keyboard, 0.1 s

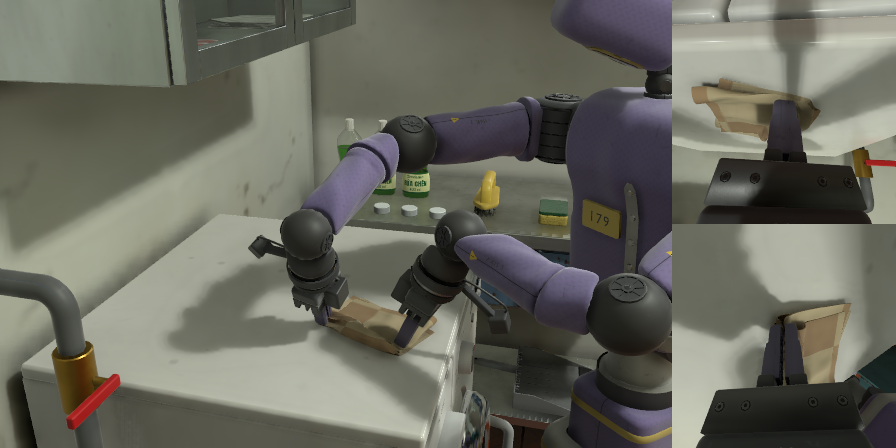R -29 486 878, 8 89 46, 46 -44 77, 2. L 83 491 818, -36 91 19, -47 0 -88, 0. Camera 1358, -1 37 93, 100 2 0

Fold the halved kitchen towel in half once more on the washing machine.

R> x2 L> r4 s1 e1
